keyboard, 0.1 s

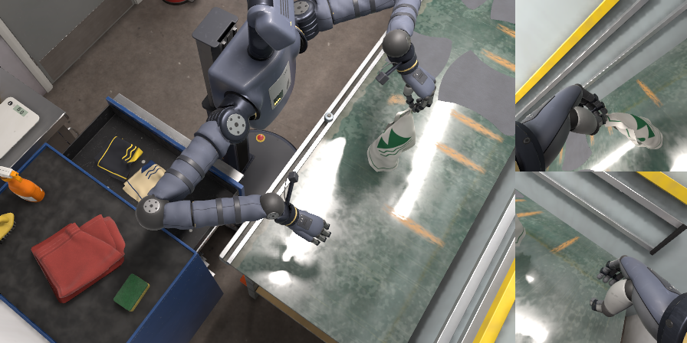R 151 1338 376, 17 97 15, 89 -9 -44, 41, tips 15 19 124, 21 75 126, 4 75 125, -13 75 122, -28 77 110. L 445 1181 699, 7 100 -5, -81 8 59, 0, tips 15 -45 122, 21 -58 125, 4 -55 124, -12 -52 122, -27 -54 109. Base. Camera 1581, -1 92 38, 100 2 0

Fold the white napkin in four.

R> d5 f2 w3 i1 L> d6 s1 q1
